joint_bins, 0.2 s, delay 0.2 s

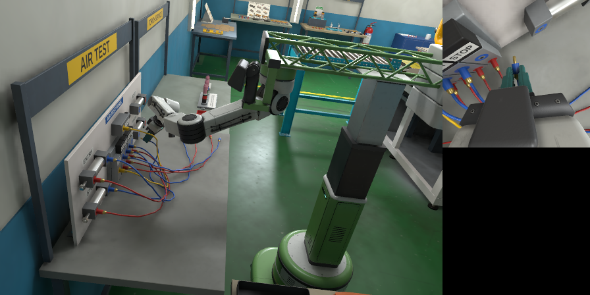R joints -39 77 97 100 -54 -64 -49, 872 -137 134, 48 -16 -86, -33 -94 0, 14. Torso joints 523. Base. Camera 545 1331 953, -2 -87 -49, -99 -4 12

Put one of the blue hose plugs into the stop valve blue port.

129 130 127 129 131 116 105 1 129 128 128 128
